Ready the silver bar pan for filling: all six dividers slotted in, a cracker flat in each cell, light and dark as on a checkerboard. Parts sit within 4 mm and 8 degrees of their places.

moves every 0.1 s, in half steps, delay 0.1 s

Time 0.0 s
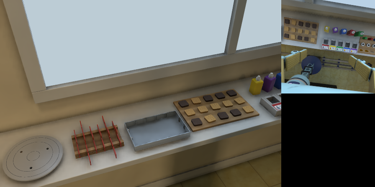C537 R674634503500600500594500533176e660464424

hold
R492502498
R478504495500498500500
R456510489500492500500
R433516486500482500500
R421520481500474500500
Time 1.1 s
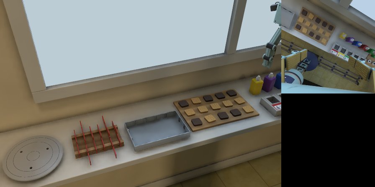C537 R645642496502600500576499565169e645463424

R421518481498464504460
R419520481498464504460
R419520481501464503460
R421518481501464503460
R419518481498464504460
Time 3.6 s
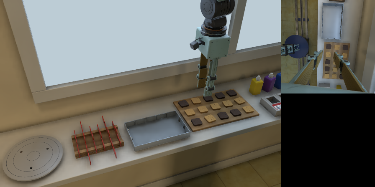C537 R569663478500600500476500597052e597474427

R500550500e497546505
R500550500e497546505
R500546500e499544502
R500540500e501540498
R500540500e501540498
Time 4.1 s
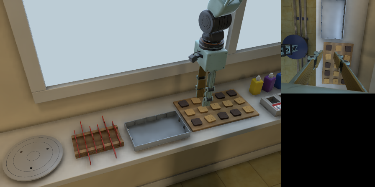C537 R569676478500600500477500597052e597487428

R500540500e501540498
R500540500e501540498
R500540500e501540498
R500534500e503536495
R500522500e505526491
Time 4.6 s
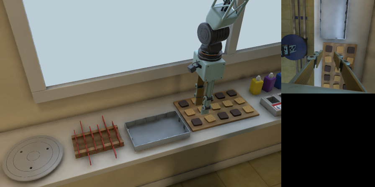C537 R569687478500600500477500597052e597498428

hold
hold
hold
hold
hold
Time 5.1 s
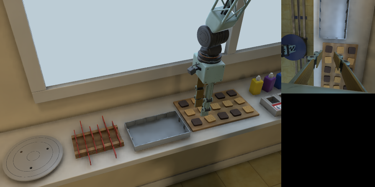C537 R569689478500600500477500597052e598501427

R496510500
R491524500
R487546502
R487558502
R491560500
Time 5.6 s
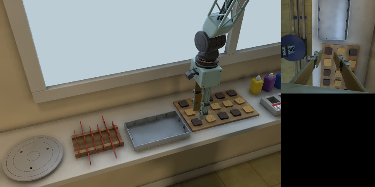C537 R567696478500600500477500597052e595505431

R496552498
R500536500
R500518500
hold
R500502500
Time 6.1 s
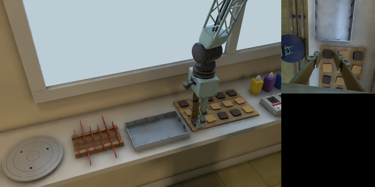C537 R566706478500600500477500597052e590513438

hold
R500500500500500500488
hold
hold
hold
hold
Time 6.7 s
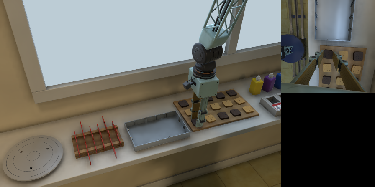C537 R566706478500600500477500597042e590513438

R500500500500500500497
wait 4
R500488500
R496472500
R479458493
R457454487500498500500
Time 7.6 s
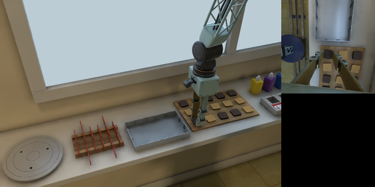C537 R566703478500600500477500597041e590511436

R429464479500496500500
R407482474500496500500
R396496472500496500500
R397500471499496502500
R396500472498496504500
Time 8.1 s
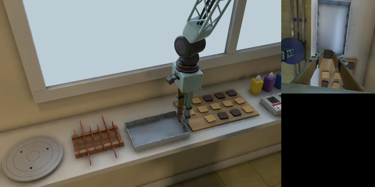C537 R546695472501600501474500597041e581508426

R397502471498496504500
R396502470499494502500
R396502470
R397502471500496504500
R402502471500496504500
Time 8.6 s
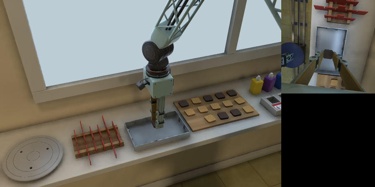C537 R518695465502600500470500595041e564513419

R413506475498496504500
R431512480
R460518489
R484516496
R497512501
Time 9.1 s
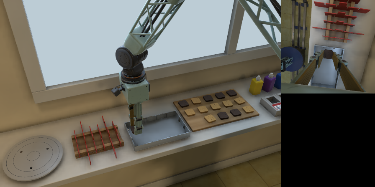C537 R497697458502600500468501595041e552519414

R502504501500500504500
hold
hold
R500506500
R500514500
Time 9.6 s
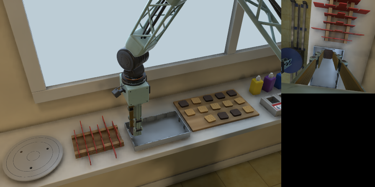C537 R497699459500600500468500595041e553520415

R499524502
R500530500
R500526500
R500518500
R500512500
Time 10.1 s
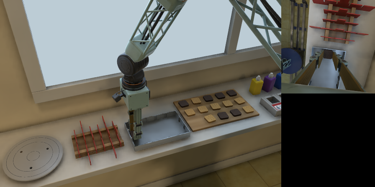C537 R497705459500600500467500595041e550523417

R500510500
hold
hold
hold
hold
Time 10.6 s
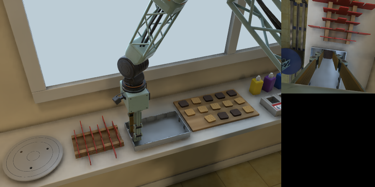C537 R497707459500600500467500595041e549525418

R503500499
R503500499500500500505
hold
hold
hold
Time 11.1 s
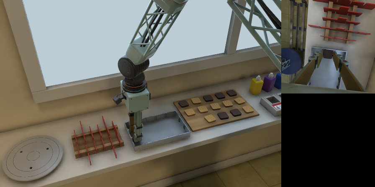C537 R497707459500600500467500595046e549524418

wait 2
R500488500
R502474501500500500505
R505458503
R512454507
R535462519
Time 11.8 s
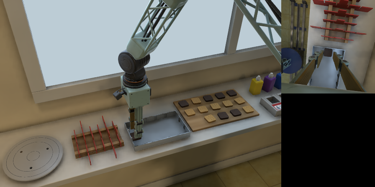C537 R498700459500600500467500595050e552521416

R561476534
R579490548
R588496548
R590502552501498498500
R590500552
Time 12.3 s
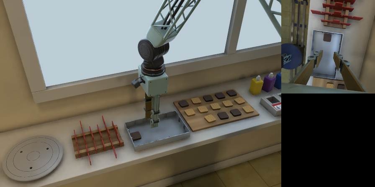C537 R517696470499600500467500594051e564515421

R588498551
R589500549
R588502551
R590502552
R588502551
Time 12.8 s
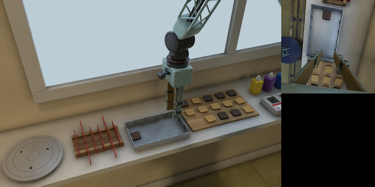C537 R541696484498600500466500594051e579512431

R586504547
R574514541
R554522530
R527524517502498496500
R508520507
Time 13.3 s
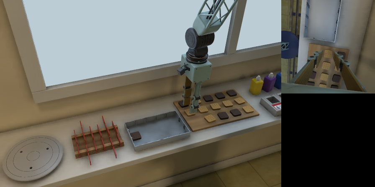C537 R561699495499600500466500594051e591513440

R499510502
R500504500501500498500
hold
R500500500
hold
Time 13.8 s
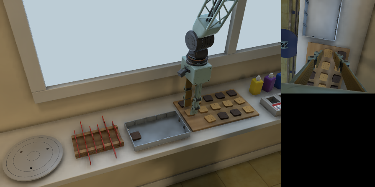C537 R561701495500600500466500594051e591515442

R500506500
R500514500
R500520500
R500520500
R500514500
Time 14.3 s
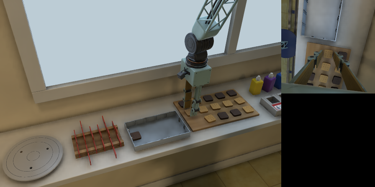C537 R561704495500600500466500594051e590517443

R500508500
hold
R499502502
hold
R500500500500502500488
hold
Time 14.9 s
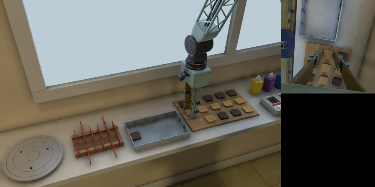C537 R561706495500600500466500594051e589518444

R500500500500500500500
hold
hold
R500500500500500500497
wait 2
R500486500
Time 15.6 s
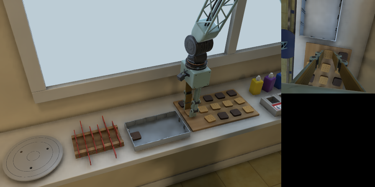C537 R561706495500600500466500594041e589518444

R496472498
R480456487
R459454475
R435466460
R416484449
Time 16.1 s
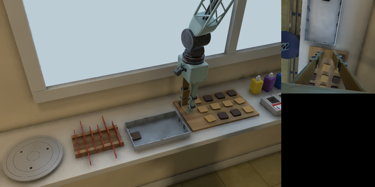C537 R555696491500600501466499594041e589513438

R408496442
R408498442
R407502444
R406504443497502501500
R408502442
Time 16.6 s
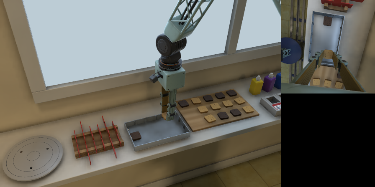C537 R530695476501600501467500594041e574512427

R412502444
R421506452
R436510462
R464516478
R487518491
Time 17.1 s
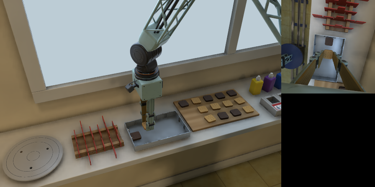C537 R509697463502600501467500594041e560516418

R498512499
hold
hold
hold
R500506500
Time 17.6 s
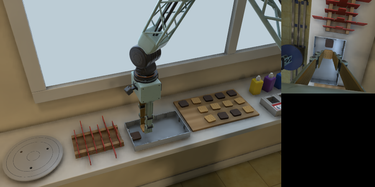C537 R508699463501600500467500594041e558517418

R500512500
R500524500501502503500
R500530500
R500530500500500500500
R500522500
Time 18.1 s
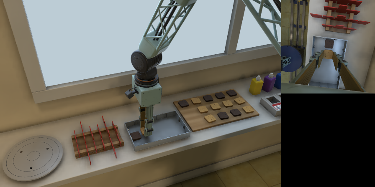C537 R508704463499600500468500595041e557520420

R500514500
R500508500
hold
hold
hold
hold
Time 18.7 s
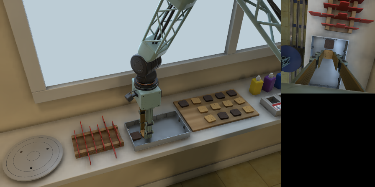C537 R508707463500600500468500595041e555522422

R503500499
R503500499500500500505
hold
R500500500
hold
hold
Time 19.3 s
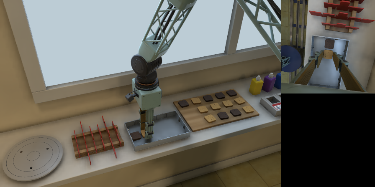C537 R509707463500600500468500595046e555522422

hold
R500490500
R500476500
R498462499
R493456496500500500460
R475468491500500500460
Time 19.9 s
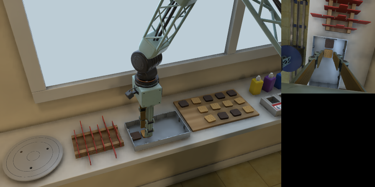C537 R508702463499600500468500595046e557519420

R455484486500500500460
R450506484499500497460
R458522486498498499471
R476536494
R492542498501500503500
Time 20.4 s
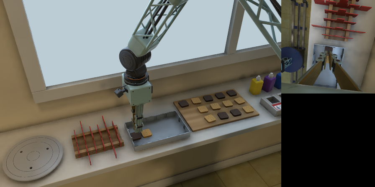C537 R498700459501600500467500595001e552520416

R498530499
R501516498
R502506501
hold
hold
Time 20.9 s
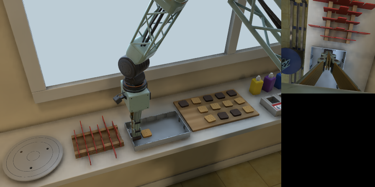C537 R497706459500600500467500595000e549524418

R498502499
R494502499
hold
hold
hold
